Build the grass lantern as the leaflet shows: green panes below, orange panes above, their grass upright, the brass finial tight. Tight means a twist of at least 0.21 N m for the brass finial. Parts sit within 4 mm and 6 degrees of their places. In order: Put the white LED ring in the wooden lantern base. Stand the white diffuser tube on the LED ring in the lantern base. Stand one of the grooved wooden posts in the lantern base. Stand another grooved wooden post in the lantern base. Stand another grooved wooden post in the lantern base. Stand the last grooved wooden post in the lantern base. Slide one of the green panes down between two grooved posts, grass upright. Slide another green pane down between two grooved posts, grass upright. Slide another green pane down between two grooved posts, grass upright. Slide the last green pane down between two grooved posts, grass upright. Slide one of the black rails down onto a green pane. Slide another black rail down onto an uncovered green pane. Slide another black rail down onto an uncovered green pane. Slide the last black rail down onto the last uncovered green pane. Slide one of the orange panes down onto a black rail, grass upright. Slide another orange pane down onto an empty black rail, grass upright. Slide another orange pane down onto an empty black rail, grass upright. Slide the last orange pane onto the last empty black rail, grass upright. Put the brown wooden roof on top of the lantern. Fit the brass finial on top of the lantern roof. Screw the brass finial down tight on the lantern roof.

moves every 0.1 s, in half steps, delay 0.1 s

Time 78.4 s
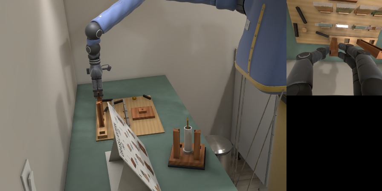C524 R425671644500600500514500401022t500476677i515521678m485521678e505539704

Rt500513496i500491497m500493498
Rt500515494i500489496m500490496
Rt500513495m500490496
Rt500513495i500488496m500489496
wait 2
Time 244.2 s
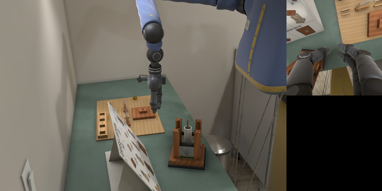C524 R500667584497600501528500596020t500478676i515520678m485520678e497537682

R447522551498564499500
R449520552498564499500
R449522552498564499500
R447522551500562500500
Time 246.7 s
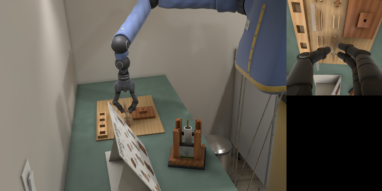C524 R464686620500600500599500514020t500478676i515520678m485520678e506554708

R502512501
R503522503
R504528502500502500500
R504524500
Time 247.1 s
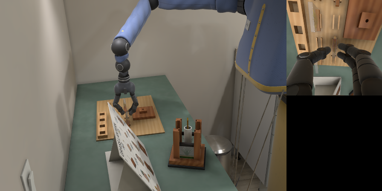C524 R464691620500600500599500514020t500478676i515520678m485520678e506557708

R503514499
R503504499
hold
hold
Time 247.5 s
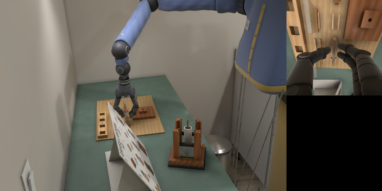C524 R464694621500600500599500513020t500478676i515520678m485520678e506559708

hold
Rt500505500i500496500m500495500
hold
Rt500505500i500496500m500495500
Rt500505500i500496500m500495500
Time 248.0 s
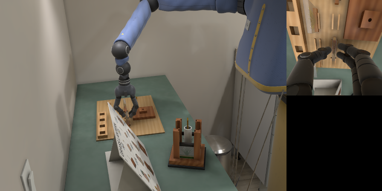C524 R464694621500600500599500513012t500482677i515517678m485516678e506559708

Rt500505500i500496500m500495500
Rt500499500i500495500m500499500
Rt500503498i500498499m500497498
Rt500509496i500494498m500493497
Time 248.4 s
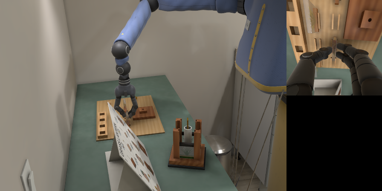C524 R464694621500600500599500513010t500483677i515515678m485515679e506559708

Rt500516493i500492496m500489495
Ri500491496
Ri500490496m500488496
Rt500514494
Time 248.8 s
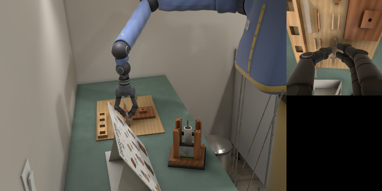C524 R464694621500600500599500513007t500485676i515514678m485514678e506559708

hold
hold
R502482496
R508466492
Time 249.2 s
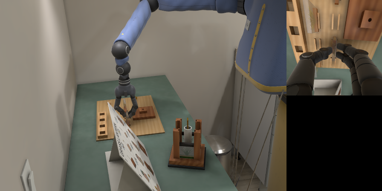C524 R464693621500600500599500513007t500485676i515514678m485514678e506558708

R527454475500504500500
R549448454500510500500e494476489
R565446437501528498500e488480477
R572448431500548496500e487490475
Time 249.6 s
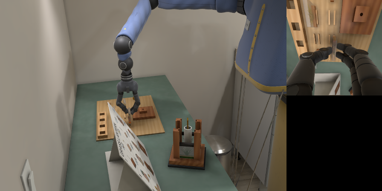C524 R472683614499600500600501507007t500485676i515514678m485514678e505553705

R572452431500558496500e486496472
R569456434500562496500e484478462
R569460434501562494500e481464450
R569456432501562494500e483474455
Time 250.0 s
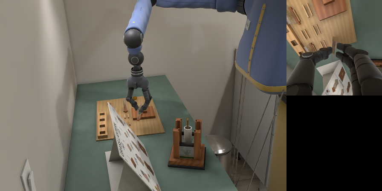C524 R487674599502600499593498463007t500485676i515514678m485514678e501548696

R569456432500562496500e484468447
R570458435502560495500e483456444
R569456434502560495500e485470441
R569460434502562495500e487466440
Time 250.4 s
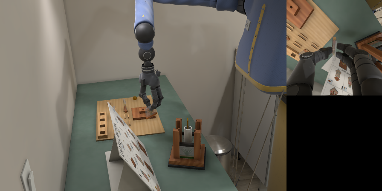C524 R502664585504600500566497425007t500485676i515514678m485514678e497540683

R569458434502562495500e489456440
R569458434502562495500e490466443
R569460434502562495500e491486441
R569460432502560495500e490496443
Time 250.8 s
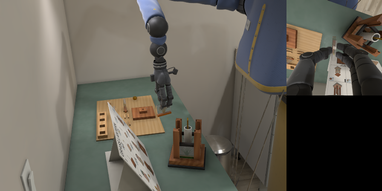C524 R517656570506600499523498403007t500485676i515514678m485514678e495532668

R571462429502556495500e496464430
R576466429502550495500e501452419
R570476435502534496500e499478428
R557490446501514498500
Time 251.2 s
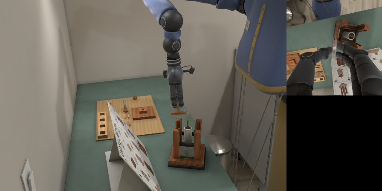C524 R533648555508600499483500401007t500485676i515514678m485514678e494525650

R533508471501504498500
R514518489
hold
R503502499
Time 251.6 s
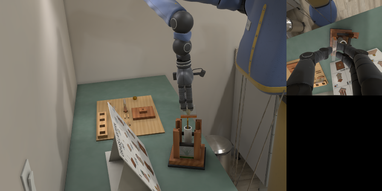C524 R539651549509600499479501402007t500485676i515514678m485514678e494528644

hold
hold
hold
hold
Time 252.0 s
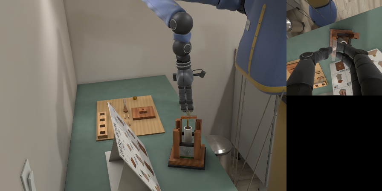C524 R539651549509600499479501402007t500485676i515514678m485514678e493528644

R501498498
R501500498
hold
hold
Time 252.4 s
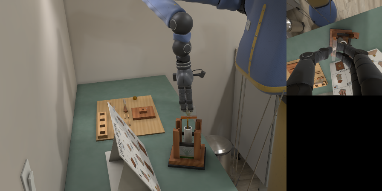C524 R539651549509600499479501402007t500485676i515514678m485514678e493528644

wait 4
R502496496
R502496495500498500500
R503498493500496500500
R502500495
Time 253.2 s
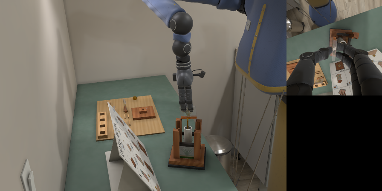C524 R539651549509600499480501402007t500485676i515514678m485514678e493528643

R503504497
R503506499t500513495i500489496m500488495
R500504500
R498500499
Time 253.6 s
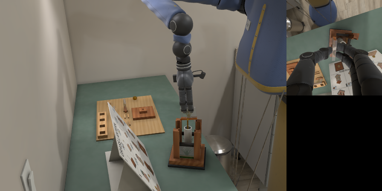C524 R539652549510600499481501402007t500485676i515514678m485514678e493529643

R501500498501500503500
R505504498501500507500
R509504495501500512500
R511502494501500512500
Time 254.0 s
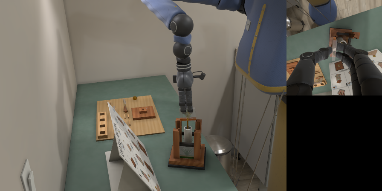C524 R538653549506600499481501402007t500485676i515514678m485514678e493528640

R512500497502500510500
hold
R503498499
hold
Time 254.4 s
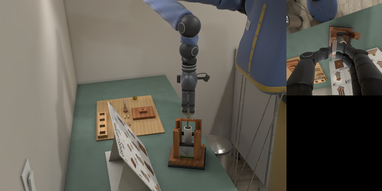C524 R540653548500600500481500402007t500485676i515514678m485514678e494527636

hold
R503510497497500501500
R505524498495500502500e494522513
R505534502494502504500e493528515
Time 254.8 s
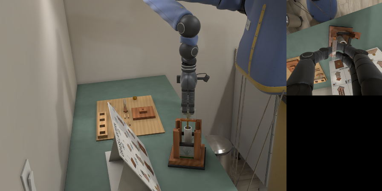C524 R540655548500600499481499402007t500485676i515514678m485514678e493530637

R504540502494502504500e492536512
R504540502495500502500e494538513
R504536500
R504528500
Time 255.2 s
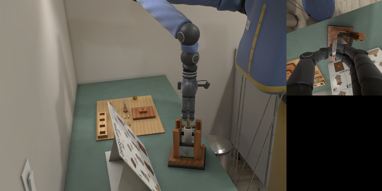C524 R540665549498600495480495402007t500485676i515514678m485514678e492537638

R503514497
R505506498
hold
hold
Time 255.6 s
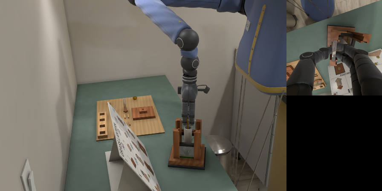C524 R540668549498600495480495402007t500485676i515514678m485514678e492539638

Rt500507498i500495498m500494498
Rt500499500i500499500m500499500
Rt500499500i500502500m500502500
Rt500497500i500503500m500503500
Rt500497500i500504500m500504500
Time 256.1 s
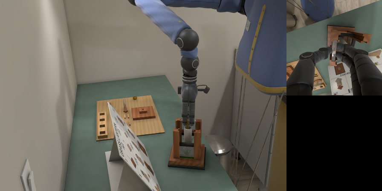C524 R540668549498600495480495402010t500483677i515516678m485515679e492539638

Rt500495500i500504500m500506500
Rt500497500m500507500
Ri500502500m500507500
Rm500507500
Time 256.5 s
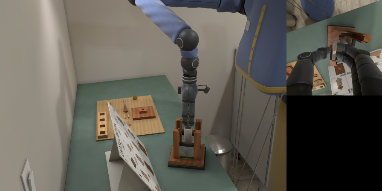C524 R540668550498600495480494402018t500478677i515520678m485518678e492539638

Rm500506500
hold
hold
Rm500503501
